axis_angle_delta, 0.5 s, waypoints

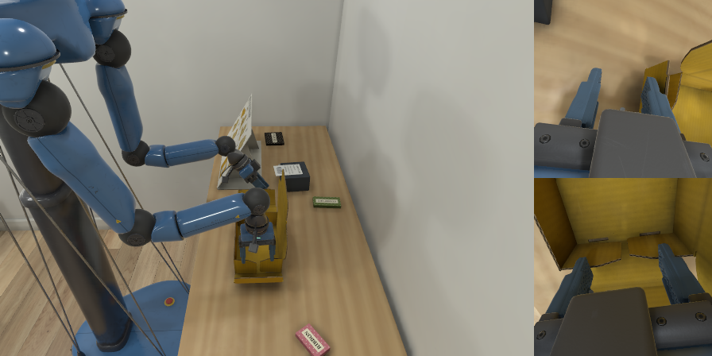R 504 -130 79, 0 0 -100, 100 7 0, 78. L 537 193 99, 64 -19 -74, 1 -97 25, 48. Base. Camera 503 -864 903, 3 81 -58, 100 -4 0

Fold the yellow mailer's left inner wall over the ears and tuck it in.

right position: -0.1 0.0 -1.1; rotation: -0.01 1.00 0.06 1.0; gripper: 7.9
left position: 0.2 -9.5 -0.5; rotation: -1.00 0.01 0.00 12.3; gripper: 5.2
base: 0.0 0.0 0.0
